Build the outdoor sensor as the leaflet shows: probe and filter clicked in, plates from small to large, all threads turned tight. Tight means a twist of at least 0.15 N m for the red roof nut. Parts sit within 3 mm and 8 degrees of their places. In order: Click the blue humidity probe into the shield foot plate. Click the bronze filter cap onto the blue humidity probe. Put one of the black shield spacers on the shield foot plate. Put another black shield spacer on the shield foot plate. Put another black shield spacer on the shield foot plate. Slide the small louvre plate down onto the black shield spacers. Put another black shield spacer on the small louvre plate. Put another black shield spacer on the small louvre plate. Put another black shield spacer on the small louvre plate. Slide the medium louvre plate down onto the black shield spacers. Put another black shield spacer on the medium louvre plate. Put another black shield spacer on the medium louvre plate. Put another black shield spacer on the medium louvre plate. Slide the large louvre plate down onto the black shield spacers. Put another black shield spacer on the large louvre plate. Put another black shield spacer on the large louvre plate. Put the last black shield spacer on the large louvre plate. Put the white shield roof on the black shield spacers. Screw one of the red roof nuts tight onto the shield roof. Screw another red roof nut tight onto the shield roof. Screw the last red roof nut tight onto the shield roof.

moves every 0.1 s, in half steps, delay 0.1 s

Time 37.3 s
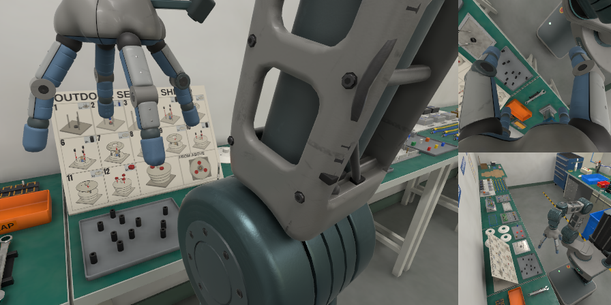C523 R472526331500600500421500439160t500407658i593500658m500593658r407500658e523470282

hold
B500500498
B500500493
B500500485
B500500477
B500500470
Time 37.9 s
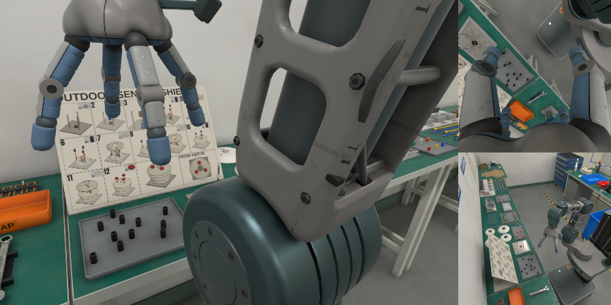C523 R475526332500600500419500441160t500407658i593500658m500593658r407500658e524470282

B500500464
B500500458
B500500452
R502500499 B500500446
B500500441
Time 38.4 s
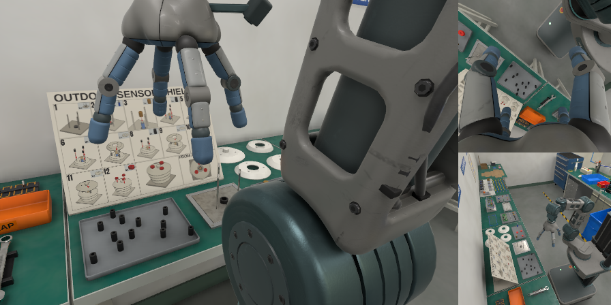C523 R489526336500600500411500455160t500407658i593500658m500593658r407500658e529470279

B500500437
B500500433
R501500502 B500500428
B500500425
B500500422
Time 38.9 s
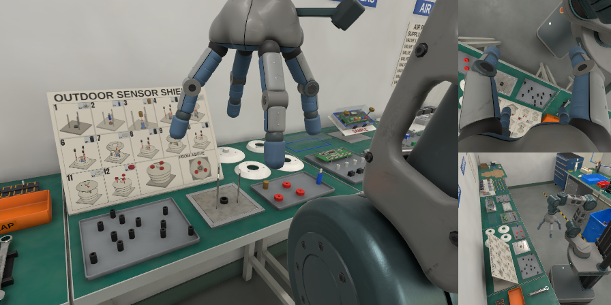C523 R514526337500600500402500479160t500407658i593500658m500593658r407500658e537470272

B500500420
B500500418
B500500418
B500500418
B500500418
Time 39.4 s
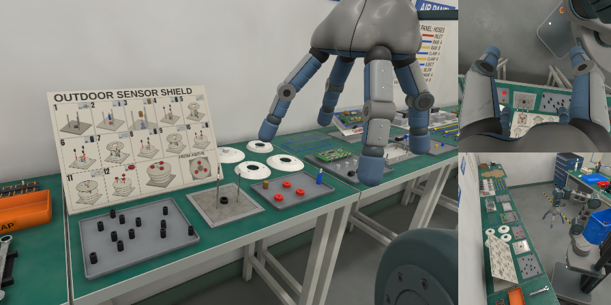C523 R543526330500600500401500510160t500407658i593500658m500593658r407500658e545470261

B500500419
B500500421
B500500423
B500500426
B500500430
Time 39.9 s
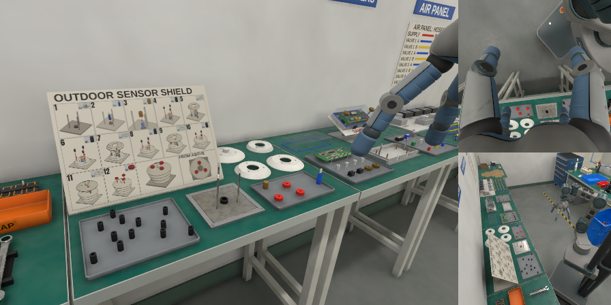C523 R567526315500600500408500540160t500407658i593500658m500593658r407500658e549470249

B500500435
B500500439
B500500444
B500500450
B500500456
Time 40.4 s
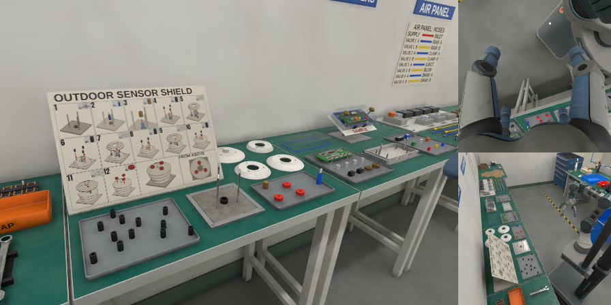C523 R583526299500600500420500561160t500407658i593500658m500593658r407500658e549470238

B500500462
R498500501 B500500469
B500500476
B500500482
B500500489
